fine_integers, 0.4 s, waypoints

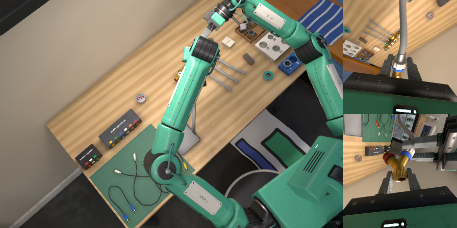R 688 -1 1362, -7 88 -47, -48 39 79, 33. L 636 47 1346, 38 -11 -92, 66 73 19, 33. Camera 150 370 2332, 35 -12 -93, -57 -82 -11
68776,-96,136242,-6782,24466,14865,3330,63623,4749,134607,10295,25338,667,3311

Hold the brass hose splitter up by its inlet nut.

68724,-270,136348,-6742,24489,14983,0,63641,4817,134166,9248,27113,-10078,2154
